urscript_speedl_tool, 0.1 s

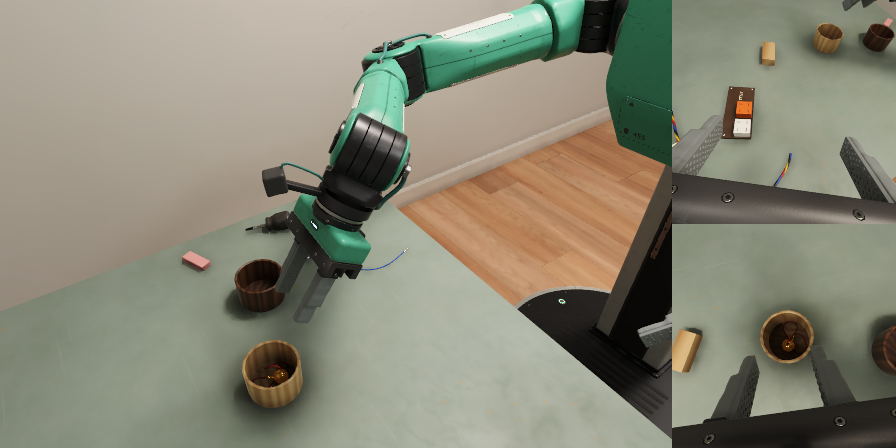R -76 462 429, -48 84 -26, -47 0 88, 49. L 295 415 258, -80 59 7, 9 1 100, 110. Camera 618, -3 63 78, 100 5 0

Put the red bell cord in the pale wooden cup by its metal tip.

speedl(in_tool([-0.005, -0.002, -0.032, 0.00, 0.00, 0.00]), a=5) # right
rq_move(142) # right
speedl(in_tool([0.000, 0.000, 0.000, 0.00, 0.00, 0.00]), a=5) # left
rq_move(0) # left
